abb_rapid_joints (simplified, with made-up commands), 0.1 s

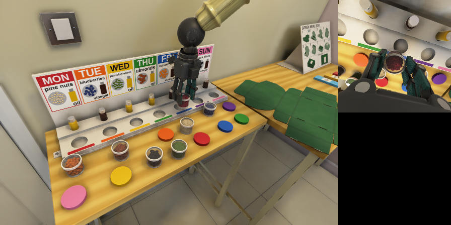R joints 134 23 26 107 -50 -46 58, 724 -174 961, 0 1 -100, -26 -97 -1, 50. Torso joints 648. Base. Camera 389 300 1328, 51 -60 -62, -73 -68 5
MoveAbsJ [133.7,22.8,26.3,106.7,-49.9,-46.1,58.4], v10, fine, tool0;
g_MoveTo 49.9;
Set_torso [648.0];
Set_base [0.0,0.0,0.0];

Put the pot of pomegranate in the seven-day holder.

MoveAbsJ [134.6,26.6,23.9,106.7,-51.3,-47.1,55.1], v300, fine, tool0;
g_MoveTo 46.9;
Set_base [0.2,0.0,0.0];
